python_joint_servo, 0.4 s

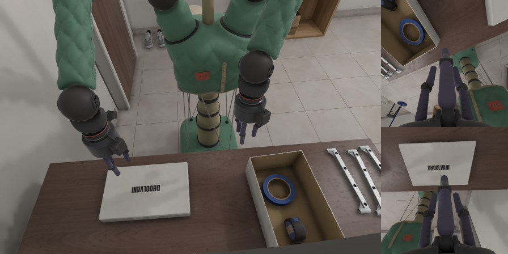R joints 13 40 9 73 -22 52 -32, 633 -333 249, 6 3 -100, 51 -86 0, 44. L joints -14 41 8 97 -35 40 42, 558 57 240, 9 1 -100, 1 -100 -1, 43. Torso joints 354. Camera 952 -102 818, -61 -2 -80, 5 100 -6
right.servo_j([0.232, 0.703, 0.156, 1.276, -0.381, 0.902, -0.552])
right.gripper.move(0.044)
left.servo_j([-0.245, 0.711, 0.136, 1.684, -0.603, 0.697, 0.728])
left.gripper.move(0.043)
torso.move(0.354)

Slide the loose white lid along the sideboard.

right.servo_j([0.345, 0.820, 0.097, 1.130, -0.295, 0.882, -1.088])
right.gripper.move(0.016)
left.servo_j([-0.458, 0.771, 0.228, 1.653, -0.743, 0.610, 1.093])
left.gripper.move(0.016)
